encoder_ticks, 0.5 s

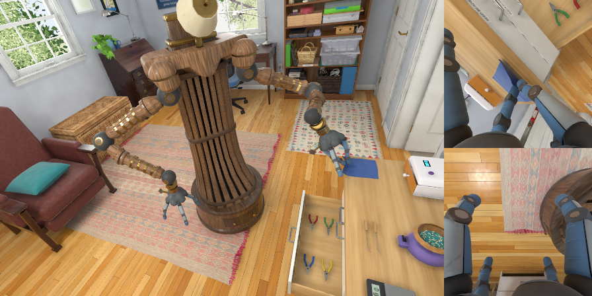R joints 98 73 -145 127 38 -64 -39, 290 -399 517, 0 0 -100, 0 100 0, 195, tips 0 -110 179, 109 0 179, 0 109 179, -109 0 179. L joints 75 65 -95 122 27 -87 85, 700 434 810, 57 30 -77, -55 -55 -63, 0, tips 0 10 183, 146 0 158, 0 -8 183, -146 0 158. Torso joints 192. Camera 1330 -374 1632, -78 23 -58, 39 91 -16
3164,2883,404,3498,2484,1325,1604,195,0,-110,179,109,0,179,0,109,179,-109,0,179,2897,2783,970,3434,2359,1055,3018,0,0,10,183,146,0,158,0,-8,183,-146,0,158,192

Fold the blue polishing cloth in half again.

3164,2884,404,3500,2484,1324,1605,195,0,-110,179,109,0,179,0,109,179,-109,0,179,2849,2814,1113,3262,2671,1047,2893,0,0,-3,175,131,0,168,0,6,175,-131,0,168,191
